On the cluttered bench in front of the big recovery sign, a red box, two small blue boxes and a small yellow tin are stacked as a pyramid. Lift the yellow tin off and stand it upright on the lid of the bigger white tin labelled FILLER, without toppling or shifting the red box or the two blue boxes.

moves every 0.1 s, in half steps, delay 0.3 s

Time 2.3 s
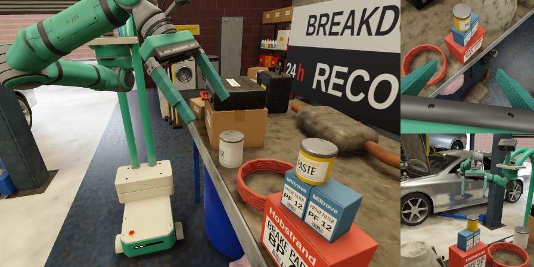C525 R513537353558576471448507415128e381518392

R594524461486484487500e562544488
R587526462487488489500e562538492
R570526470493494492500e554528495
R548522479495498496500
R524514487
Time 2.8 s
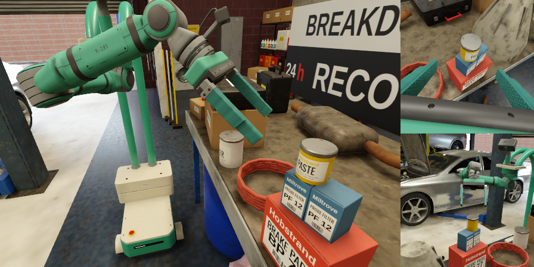C525 R536543344570566472462501408128e399529388

R509504495
hold
hold
R501502498
R512510493
R525522485
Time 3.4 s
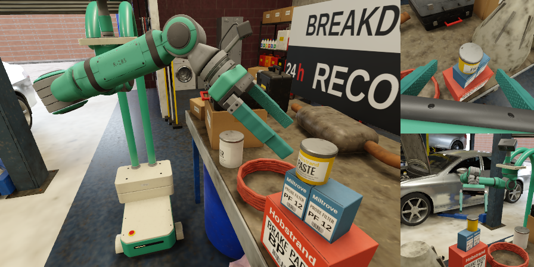C525 R543547341571564471463500407128e405532388

R541534480
R548544474
R549544477
R541538480e542512505
R531528486
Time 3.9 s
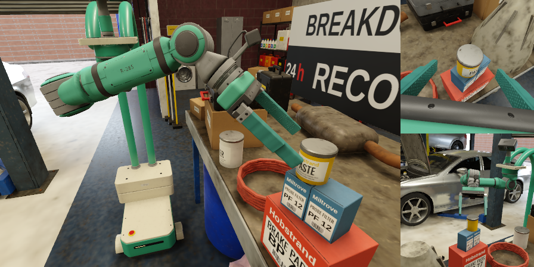C525 R551554336571565472463500407128e414536388

R520518490
R512510495
hold
hold
R500500500500500500460
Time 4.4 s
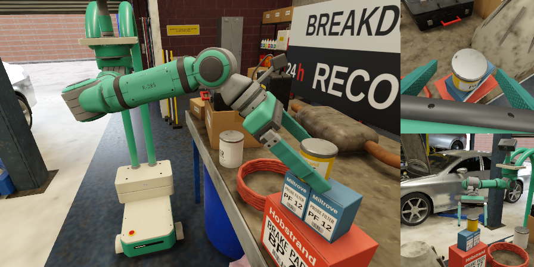C525 R559561333571564472463500407128e422539389

R500500500500500500460
R499500502500500500460
R499498502500500500460
R500500500500500500460
R501500498500500500490
